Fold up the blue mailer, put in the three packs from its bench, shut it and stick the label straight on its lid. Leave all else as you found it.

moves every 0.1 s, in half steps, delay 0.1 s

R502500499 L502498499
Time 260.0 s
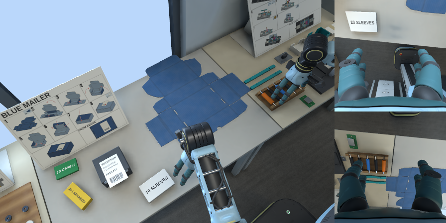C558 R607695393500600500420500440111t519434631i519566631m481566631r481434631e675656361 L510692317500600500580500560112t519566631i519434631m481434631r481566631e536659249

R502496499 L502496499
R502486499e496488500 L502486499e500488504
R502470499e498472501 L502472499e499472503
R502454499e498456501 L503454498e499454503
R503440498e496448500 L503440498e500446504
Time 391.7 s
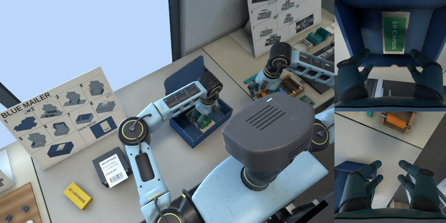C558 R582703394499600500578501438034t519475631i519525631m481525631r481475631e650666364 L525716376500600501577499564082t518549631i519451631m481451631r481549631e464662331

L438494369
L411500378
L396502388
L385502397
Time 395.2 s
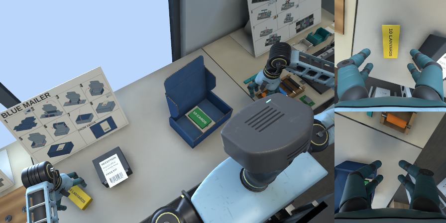C558 R582703394499600500578501438034t519475631i519525631m481525631r481475631e650666364 L397717303500600500559500581082t518549631i519451631m481451631r481549631e430665234

L503520498t500495500i500505500m500505500r500495500
L503540498
L505562497t500495500i500505500m500505500r500495500
L503570498t500495500i500505500m500505500r500495500
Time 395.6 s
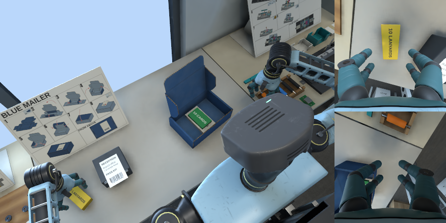C558 R582703394499600500578501438034t519475631i519525631m481525631r481475631e650666364 L397721303500600500559500581074t518545631i519454631m481455631r481545631e430665234

L503574498t500495500i500505500m500505500r500495500
L502574499t500495500i500505500m500505500r500495500
L503566498t500495500i500505500m500505500r500495500
L503554498t500495500i500505500m500505500r500495500
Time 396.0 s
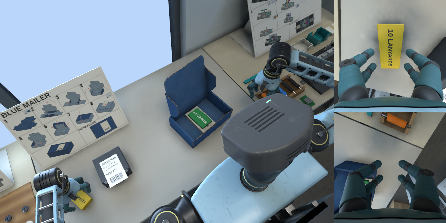C558 R582703394499600500578501438034t519475631i519525631m481525631r481475631e650666364 L397733302500600499559500581063t518539631i519460631m481460631r481540631e430666234

L502534499t500495500i500505500m500505500r500495500
Lt500495500i500505500m500505500r500495500
Lt500495500i500505500m500505500r500495500
L501500497t500495500i500505500m500505500r500495500
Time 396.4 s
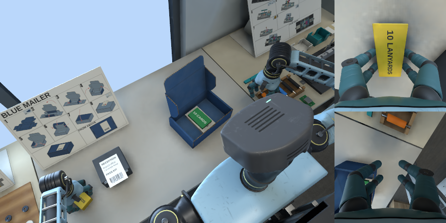C558 R582703394499600500578501438034t519475631i519525631m481525631r481475631e650666364 L398739303500600500559500581052t518533631i519465631m481466631r481535631e429666235

Lt500501500i500505500m500501500r500495500
Lt500499500i500501500r500499500
Lt500493499i500509499m500510499r500491499
Lt500487497i500518496m500519496r500482496
Lt500483496i500525493m500525493r500475493
hold
